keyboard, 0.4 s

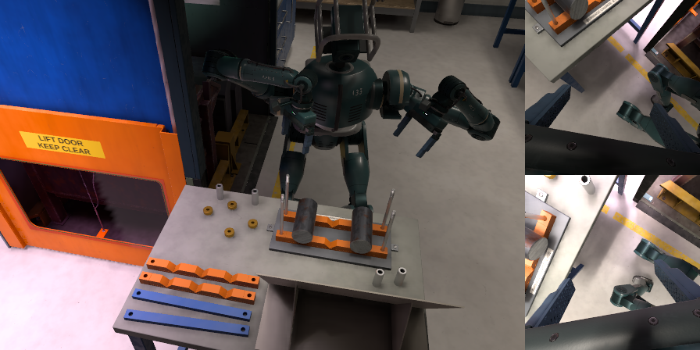R 101 819 1074, -11 99 -7, -52 0 86, 110. L 468 821 1058, -49 85 -20, -38 0 93, 110. Base. Camera 1725, 0 67 74, 100 1 0

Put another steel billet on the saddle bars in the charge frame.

B -49 -22 -10.5
